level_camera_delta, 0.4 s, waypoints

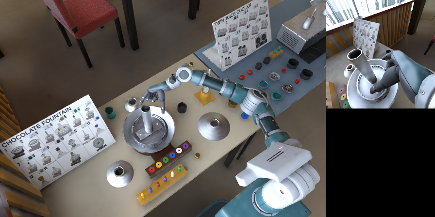R -83 1013 609, -26 72 -64, -91 3 41, 70, tips 15 -11 123, 15 105 124, 6 43 74, -10 40 66, -22 39 59. Base. Camera 1222, -3 86 51, 100 3 0

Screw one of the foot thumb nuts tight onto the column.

R509495493502502499490t500509501i500489502m500500499r500500500l500500500
